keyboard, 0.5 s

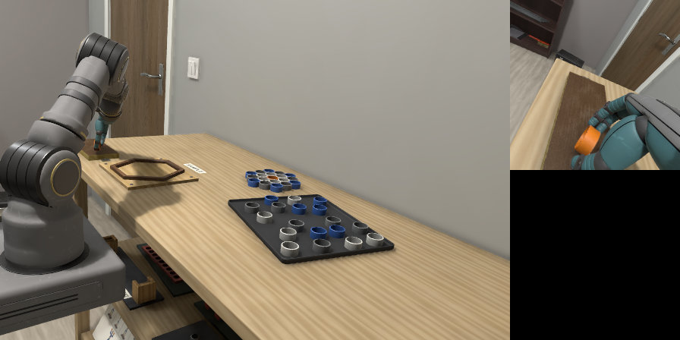R -452 335 1261, -23 97 -6, -22 0 98, 41, tips 13 13 105, 18 66 105, 3 66 106. Base. Camera 374, 3 28 96, 100 -10 0

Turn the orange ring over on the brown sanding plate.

> a1 f1 s1 i5 q1 l20 x1
